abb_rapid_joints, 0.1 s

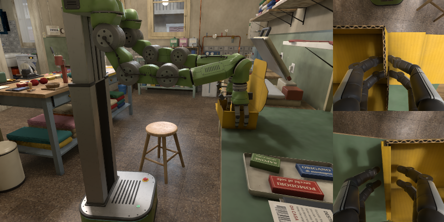R joints 1 28 47 29 42 -123 -47, 663 -211 856, 10 -1 -100, 3 100 0, 36, tips 18 -26 146, 18 27 146, -18 26 146, -18 -26 146. L joints -17 58 18 17 39 -114 -39, 668 12 845, -3 -2 -100, 6 100 -2, 0, tips 19 3 145, 18 -10 139, -18 -7 139, -18 7 139. Torso joints 635. Base. Camera 405 -1128 1218, -8 94 -33, 100 8 0
T_ROB_R: MoveAbsJ [1.1,28.5,46.8,29.2,42.2,-122.7,-46.9], vmax, fine, tool0;
T_ROB_R: g_MoveTo 36.4;
T_ROB_R: Set_thumb [18.1,-25.8,146.1];
T_ROB_R: Set_index [18.4,26.6,146.2];
T_ROB_R: Set_middle [-18.4,26.2,145.6];
T_ROB_R: Set_ring [-18.4,-25.7,145.9];
T_ROB_L: MoveAbsJ [-17.0,57.6,17.5,17.0,39.2,-114.4,-38.8], vmax, fine, tool0;
T_ROB_L: g_MoveTo 0.0;
T_ROB_L: Set_thumb [18.7,2.8,144.5];
T_ROB_L: Set_index [18.4,-10.4,138.9];
T_ROB_L: Set_middle [-18.4,-6.6,139.1];
T_ROB_L: Set_ring [-18.4,7.0,139.4];
Set_torso [635.4];
Set_base [0.0,0.0,0.0];

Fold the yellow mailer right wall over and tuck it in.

T_ROB_R: MoveAbsJ [1.2,26.0,51.9,30.7,43.9,-125.3,-45.4], vmax, fine, tool0;
T_ROB_R: g_MoveTo 38.5;
T_ROB_R: Set_thumb [18.1,-27.0,146.3];
T_ROB_R: Set_index [18.4,28.0,146.0];
T_ROB_R: Set_middle [-18.4,27.0,145.4];
T_ROB_R: Set_ring [-18.4,-27.7,146.9];
T_ROB_L: MoveAbsJ [-16.9,58.3,16.4,16.8,39.1,-113.9,-39.1], vmax, fine, tool0;
T_ROB_L: Set_thumb [19.3,-12.8,135.4];
T_ROB_L: Set_index [18.4,4.9,132.0];
T_ROB_L: Set_middle [-18.4,5.3,132.3];
T_ROB_L: Set_ring [-18.4,-5.2,132.7];
